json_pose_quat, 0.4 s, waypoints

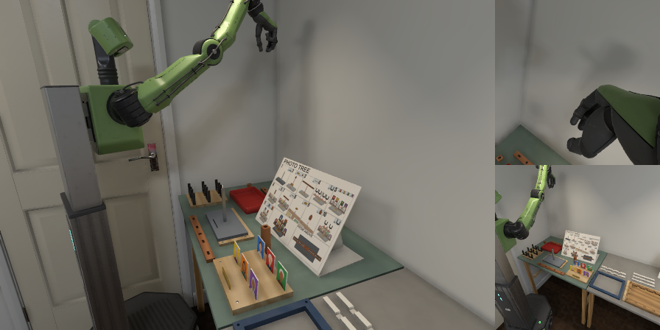R 639 -210 722, 1 13 -99, 98 -20 -1, 21, tips 15 29 124, 24 65 126, 6 64 125, -10 40 66. Base. Camera -204 -1110 558, 60 75 -28, 77 -63 -3
{"arm": {"position": [0.639, -0.210, 0.722], "rotation": [0.046, -0.772, -0.632, -0.046], "gripper": 0.021, "thumb": [0.015, 0.029, 0.124], "index": [0.024, 0.065, 0.126], "middle": [0.006, 0.064, 0.125], "ring": [-0.010, 0.040, 0.066]}, "base": [0.000, 0.000, 0.000]}

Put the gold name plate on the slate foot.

{"arm": {"position": [0.682, -0.315, 0.627], "rotation": [0.073, -0.853, -0.509, -0.089]}}
